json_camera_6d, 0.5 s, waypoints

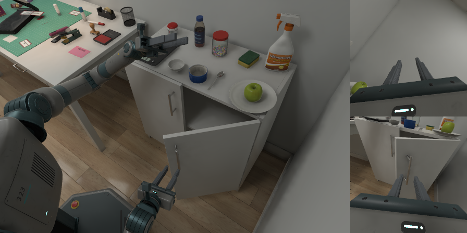R -14 222 934, 37 -41 83, 93 24 -29, 38. L 14 -268 799, 73 4 -68, -68 4 -73, 50. Camera 1564, -8 -62 -78
{"right": {"position": [-0.014, 0.222, 0.934], "rotation": [0.080, -0.880, -0.468, 0.925, 0.240, -0.294], "gripper": 0.038}, "left": {"position": [0.014, -0.268, 0.799], "rotation": [0.005, -0.998, -0.056, -0.682, 0.037, -0.731], "gripper": 0.050}}

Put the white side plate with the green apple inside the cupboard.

{"right": {"position": [0.011, 0.193, 0.993], "rotation": [0.079, -0.880, -0.468, 0.925, 0.240, -0.294], "gripper": 0.028}, "left": {"position": [0.071, -0.222, 0.836], "rotation": [-0.030, -0.968, 0.249, -0.603, -0.181, -0.777], "gripper": 0.025}}
